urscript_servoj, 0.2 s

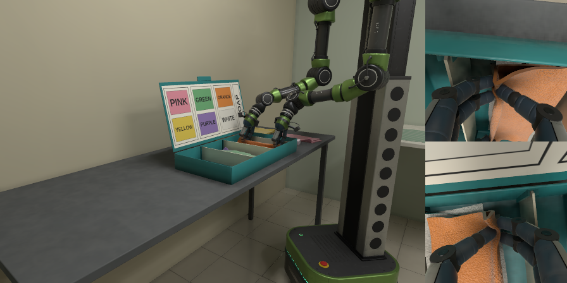R joints -11 -7 84 13 -35 132, 495 -169 52, 23 -26 -94, -72 -69 1, 1, tips 0 -8 142, 12 9 145, -12 10 145. L joints -53 -6 84 -43 -74 -66, 363 -35 52, 17 -20 -97, 72 69 -1, 0, tips 0 8 142, 12 -9 144, -12 -9 144. Torso joints 793. Base. Camera 840 1291 399, -12 -97 -23, -99 12 0
servoj([-0.1894, -0.1195, 1.4598, 0.2239, -0.6044, 2.2962]) # right
rq_move(254) # right
set_thumb([0.000, -0.008, 0.142]) # right
set_index([0.012, 0.009, 0.145]) # right
set_middle([-0.012, 0.010, 0.145]) # right
servoj([-0.9330, -0.1070, 1.4647, -0.7461, -1.2941, -1.1529]) # left
rq_move(254) # left
set_thumb([0.000, 0.008, 0.142]) # left
set_index([0.012, -0.009, 0.144]) # left
set_middle([-0.012, -0.009, 0.144]) # left
set_torso([0.793])
set_base([0.000, 0.000, 0.0000])

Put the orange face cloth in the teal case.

servoj([-0.1907, -0.1183, 1.4655, 0.2203, -0.6102, 2.3012]) # right
rq_move(198) # right
set_thumb([0.000, -0.024, 0.146]) # right
set_index([0.012, 0.023, 0.147]) # right
set_middle([-0.012, 0.023, 0.147]) # right
servoj([-0.9288, -0.1085, 1.4737, -0.7448, -1.2972, -1.1617]) # left
rq_move(198) # left
set_thumb([0.000, 0.024, 0.146]) # left
set_index([0.012, -0.023, 0.147]) # left
set_middle([-0.012, -0.023, 0.147]) # left
set_base([0.000, 0.000, -0.0001])
